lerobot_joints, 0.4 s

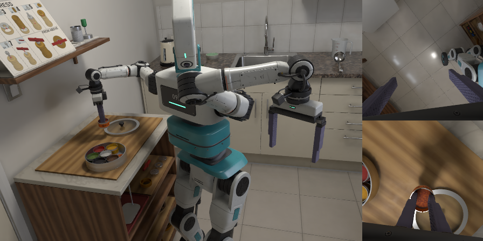R joints 97 117 -87 119 91 -100 33, 225 -538 113, 0 -1 -100, -52 -86 1, 27. L joints 120 1 62 117 51 97 51, 138 507 288, 0 0 -100, 0 -100 0, 128. Torso joints 377. Base. Camera 909 885 811, -59 -68 -44, -72 69 -9
{"right_j1.pos": 97.1, "right_j2.pos": 116.6, "right_j3.pos": -86.5, "right_j4.pos": 118.8, "right_j5.pos": 91.4, "right_j6.pos": -100.2, "right_j7.pos": 33.4, "right_grip.pos": 21, "left_j1.pos": 120.2, "left_j2.pos": 1.5, "left_j3.pos": 61.6, "left_j4.pos": 117.1, "left_j5.pos": 50.6, "left_j6.pos": 97.3, "left_j7.pos": 51.0, "left_grip.pos": 100, "t1.pos": 377.3, "forward.pos": 0.0, "left.pos": 0.0, "turn_left.pos": 0.0}

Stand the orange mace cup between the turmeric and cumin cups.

{"right_j1.pos": 95.5, "right_j2.pos": 107.6, "right_j3.pos": -84.5, "right_j4.pos": 130.7, "right_j5.pos": 95.9, "right_j6.pos": -99.2, "right_j7.pos": 54.6, "right_grip.pos": 24, "left_j1.pos": 120.6, "left_j2.pos": 1.5, "left_j3.pos": 61.1, "left_j4.pos": 116.3, "left_j5.pos": 50.1, "left_j6.pos": 97.9, "left_j7.pos": 51.3, "left_grip.pos": 100, "t1.pos": 372.0, "forward.pos": -0.2, "left.pos": 0.0, "turn_left.pos": 0.0}
